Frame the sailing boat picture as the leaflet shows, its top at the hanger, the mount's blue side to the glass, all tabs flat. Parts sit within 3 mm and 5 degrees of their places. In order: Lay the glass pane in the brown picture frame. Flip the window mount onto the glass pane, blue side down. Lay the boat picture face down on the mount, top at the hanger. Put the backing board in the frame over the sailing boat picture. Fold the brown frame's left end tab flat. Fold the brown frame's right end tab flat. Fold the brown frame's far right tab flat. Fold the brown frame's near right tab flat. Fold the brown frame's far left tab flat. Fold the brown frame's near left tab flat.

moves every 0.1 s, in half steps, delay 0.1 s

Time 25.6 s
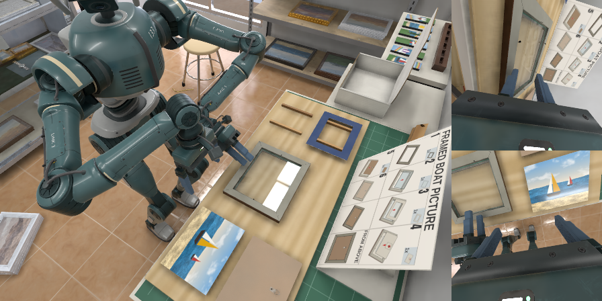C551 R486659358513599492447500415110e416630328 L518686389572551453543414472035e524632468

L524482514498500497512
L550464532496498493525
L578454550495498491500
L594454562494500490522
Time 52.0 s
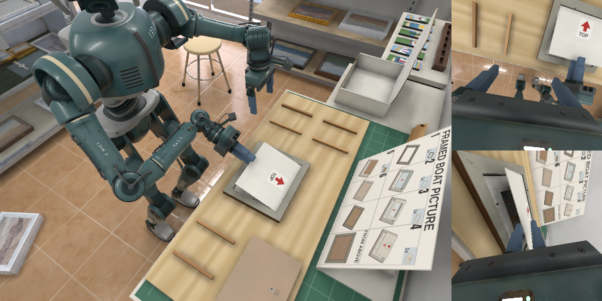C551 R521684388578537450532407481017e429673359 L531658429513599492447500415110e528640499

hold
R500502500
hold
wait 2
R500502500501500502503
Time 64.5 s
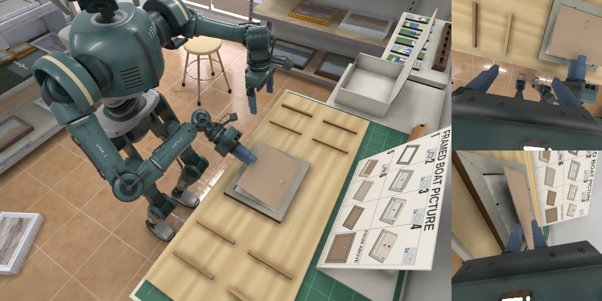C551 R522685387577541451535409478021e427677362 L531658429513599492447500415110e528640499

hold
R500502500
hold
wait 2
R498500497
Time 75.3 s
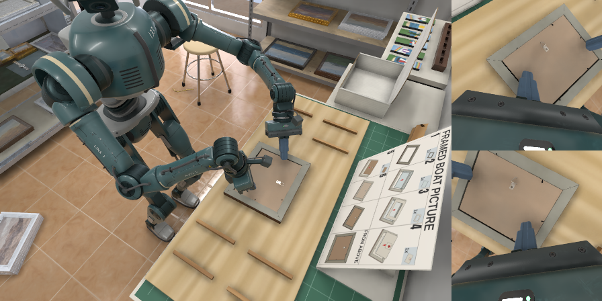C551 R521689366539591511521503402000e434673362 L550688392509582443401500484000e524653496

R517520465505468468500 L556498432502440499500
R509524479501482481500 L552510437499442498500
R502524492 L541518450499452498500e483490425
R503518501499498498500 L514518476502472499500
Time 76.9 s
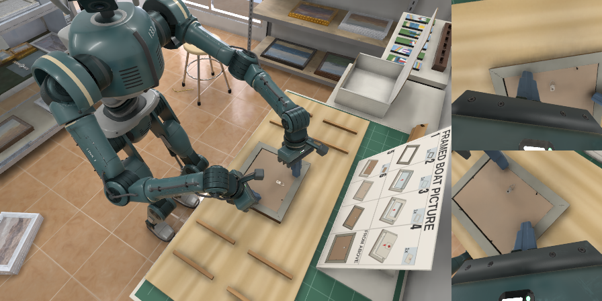C551 R524693360554581523540499408000e425676359 L557692379515597480420500440000e516642457

L460476527492500493500
L440488540488500491500e531536593
L427496545485500490500
L415502552484500488500
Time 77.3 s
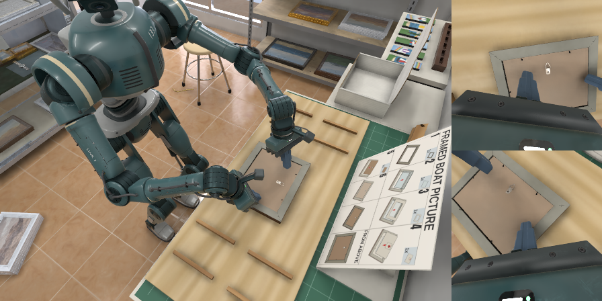C551 R524693360554581523540499408000e425676359 L548687385521594473420500440000e521646470

L409500555484500488500
L415506552485500490500
L427520545486500492500
L454524528
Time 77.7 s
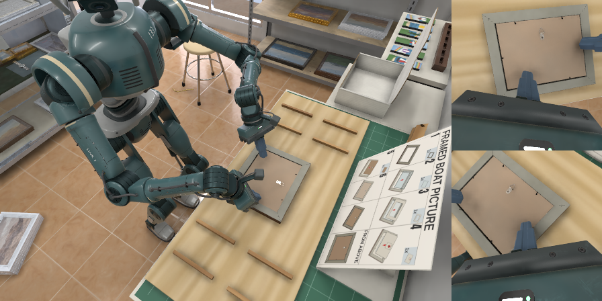C551 R524693360554581523540499408000e425676359 L530688397528588463420500440000e523654488

L490518506502500503500
L512510493513500511500
L515508489524500519500
L513508490531500522500
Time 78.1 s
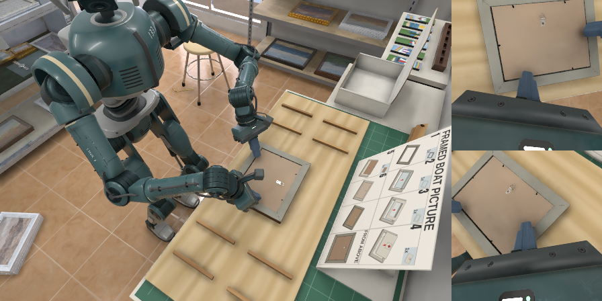C551 R524693360554581523540499408000e425676359 L527691398525591466420500440000e522657491

L510508492532500524500
L506512494529500523500
L503518496528500521500
L502518499522500515500
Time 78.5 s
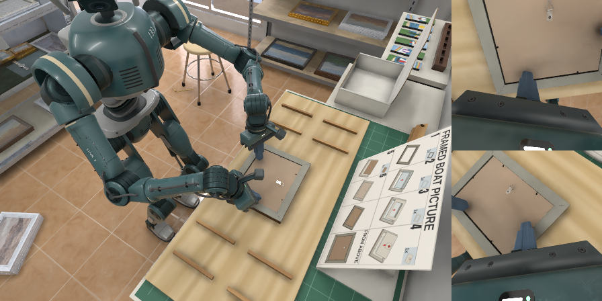C551 R524693360554581523540499408000e425676359 L529693397509599487420500440000e521653479

hold
hold
hold
R499498503 L502492499
R498480501500502504531 L503474501500500500531e508484502
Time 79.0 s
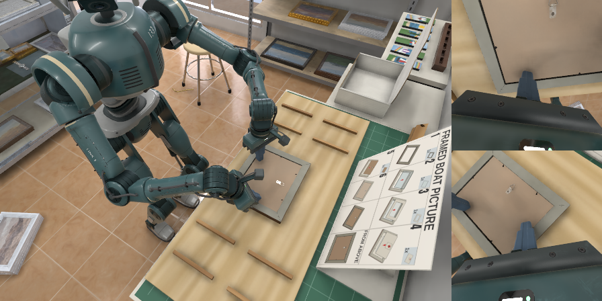C551 R524693360554581523540499408000e425676359 L529694397504600494420500440000e521651474

R493470499499510507500 L507466508497498499500e510484510
R485470497499520510540 L511470519496494497540e513486523
R471466493500534516540 L521468534494490494540
R459456488502546524540 L532456544491488491540
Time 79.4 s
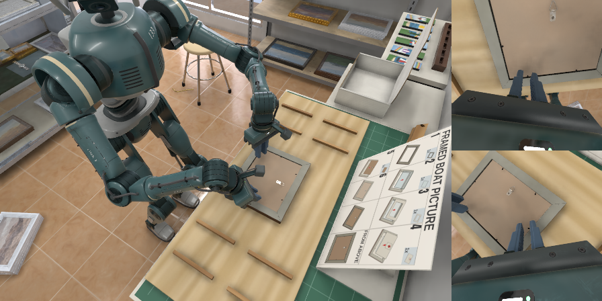C551 R522688359552584518533500406019e427675358 L530688399505600494421500439021e522648476

R451446486501556527540 L536446553491486491540
R449444487500558530540e523470485 L538446556491484491540
R448444488500558530540e520452466 L537446555491484491540
R450448489499554528540e515442457 L534450549491486491540
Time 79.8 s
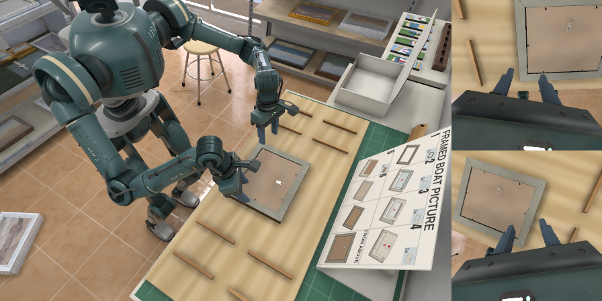C551 R513678357540592502496504400055e430671356 L537678409512599488428500431057e526645488

R463460491500542521540e506440453 L526462538494490494540
R476474493501526513537e498446455 L517476527496492497535
R486488496500514509500e496466472 L510488513
Re499488489
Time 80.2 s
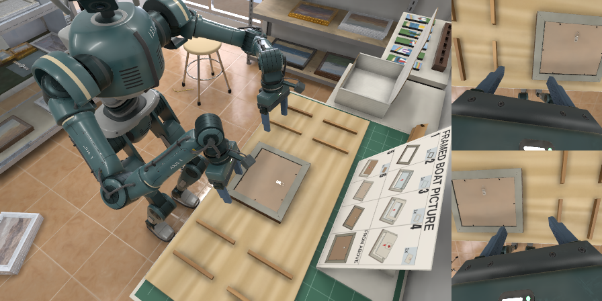C551 R505669355524597491465500406091e431659347 L543669418518597484433500425093e528642497

hold
hold
hold
hold
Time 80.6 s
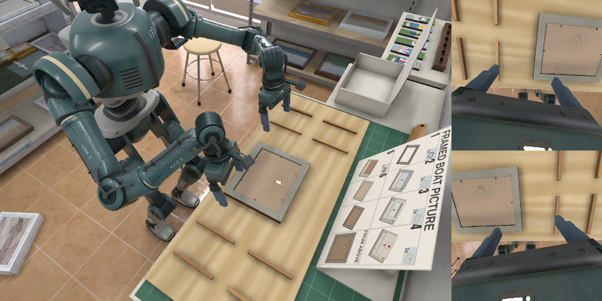C551 R504669355522597490463499407110e431658346 L543669418518597484434500425110e528642497

hold
hold
hold
hold
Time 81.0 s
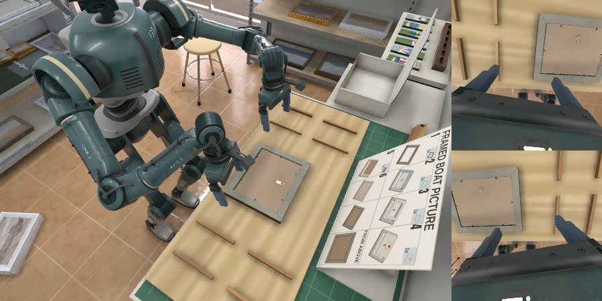C551 R504669355522597491463499407110e431658346 L543669418518597484434500425110e528642497

hold
hold
hold
hold
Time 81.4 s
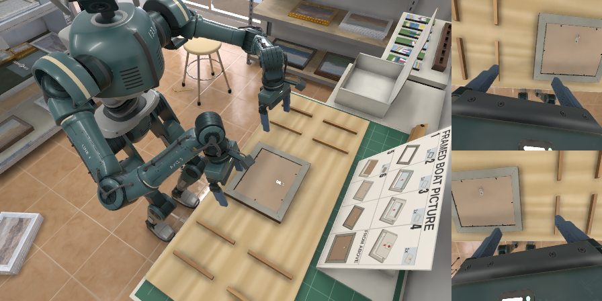C551 R504669355522597491463499407110e431658346 L543669418518597484434500425110e528642497

done
